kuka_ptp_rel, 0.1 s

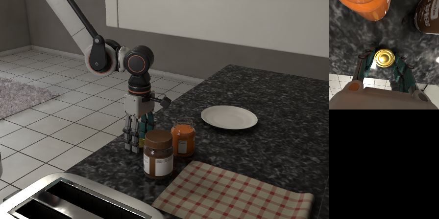R joints 24 48 145 0 90 -154, 608 -254 21, 0 0 -100, -77 -64 0, 59. Torso joints 215. Camera 438 -1158 533, 24 88 -40, 97 -25 2

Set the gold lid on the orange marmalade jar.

PTP_REL {A1 -0.01, A2 -0.50, A3 -0.45, A4 0.00, A5 -0.01, A6 0.01}
GRIP(49.1)
